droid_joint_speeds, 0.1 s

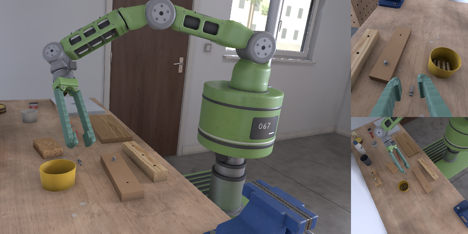R joints 106 73 50 40 80 38, 82 -694 951, 68 10 -73, 29 -95 15, 36. Torso joints 94. Camera 926 -879 1296, -82 51 -28, 50 86 10

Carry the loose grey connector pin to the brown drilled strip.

[0.22, 0.22, 0.06, 0.59, 0.06, 0.34, 0.74, 0.000]
